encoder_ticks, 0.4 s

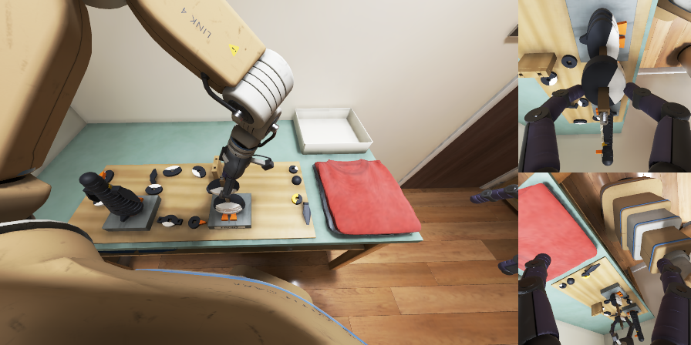R joints 134 54 -116 108 -83 40 -26, 333 -320 1064, -10 26 -96, -97 17 15, 126, tips 0 -74 146, 0 74 147. L joints 131 -3 -134 112 -57 37 -149, 306 206 966, -14 37 -92, -93 -37 0, 46, tips 0 31 145, 0 -32 146. Torso joints 497. Base. Head 20 52. Camera 92 24 1359, 58 21 -79, 34 -94 0
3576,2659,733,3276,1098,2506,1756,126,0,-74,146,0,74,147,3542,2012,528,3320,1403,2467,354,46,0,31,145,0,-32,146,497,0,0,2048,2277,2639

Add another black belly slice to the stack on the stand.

3578,2659,733,3276,1096,2508,1755,126,0,-74,146,0,74,147,3408,2004,517,3293,1384,2348,374,31,0,-2,132,0,14,125,496,0,0,2048,2275,2639
